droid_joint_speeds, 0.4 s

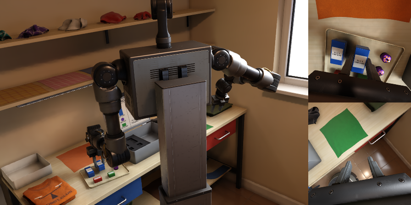R joints 0 63 -11 113 -62 -38 100, 428 -469 984, 43 0 -90, 0 -100 0, 46. L joints -6 -2 14 101 -10 -94 9, 364 319 827, 0 0 -100, 22 -98 0, 34. Torso joints 937. Base. Camera -1118 421 1746, 89 -27 -36, -32 -95 -7

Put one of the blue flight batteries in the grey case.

[0.00, 0.00, 0.00, 0.00, 0.00, 0.00, 0.00, 0.58, 0.00, -0.02, 0.02, 0.11, 0.00, -0.11, -0.03, 0.76, 0.000, 0.000, 0.000, 0.000]
